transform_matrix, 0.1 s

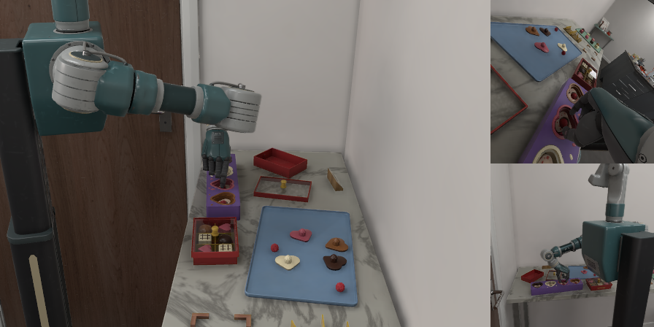R 401 75 57, -1 -1 -100, -22 -98 1, 14, tips 15 26 125, 15 68 126, 7 42 71, -10 42 62, -22 41 56. Base. Camera 97 -1210 716, 25 87 -42, 96 -27 1
matrix: 0.975 -0.221 -0.009 0.401 -0.221 -0.975 -0.009 0.075 -0.007 0.011 -1.000 0.057; gripper: 0.014; thumb: 0.015 0.026 0.125; index: 0.015 0.068 0.126; middle: 0.007 0.042 0.071; ring: -0.010 0.042 0.062; little: -0.022 0.041 0.056
base: 0.000 0.000 0.000

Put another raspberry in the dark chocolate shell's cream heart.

matrix: 0.975 -0.221 -0.009 0.401 -0.221 -0.975 -0.009 0.075 -0.007 0.011 -1.000 0.058; index: 0.015 0.068 0.125; middle: 0.007 0.043 0.074; ring: -0.010 0.042 0.064; little: -0.022 0.041 0.058
